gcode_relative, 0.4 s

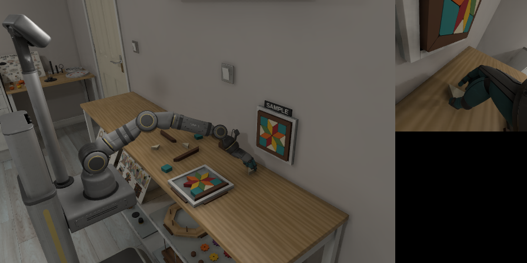R 647 -308 28, 41 -2 -91, 2 -100 3, 20, tips 13 16 105, 13 62 106, 5 36 63. Base. Camera -152 -1101 764, 50 75 -44, 82 -57 -5

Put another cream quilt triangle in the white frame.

G91 G1 X-0.3 Y-0.2 Z-3.9 A0.0 B0.0 C0.0 S9.9
M100 (thumb) 0.1 4.5 0.0
M100 (index) 0.1 -6.4 0.1
